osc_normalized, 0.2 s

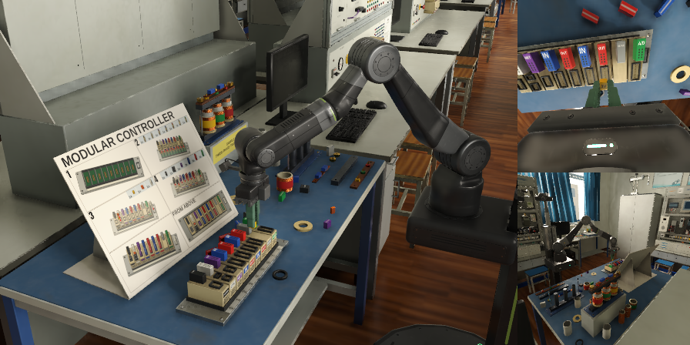R 525 418 135, 0 0 -100, 0 -100 0, 13. Base. Camera -96 1613 886, 41 -81 -41, -89 -45 -1

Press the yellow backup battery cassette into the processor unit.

[-0.039, 0.341, -0.026, 0.000, 0.000, 0.000, 1.00, 0.000, 0.000, 0.000]
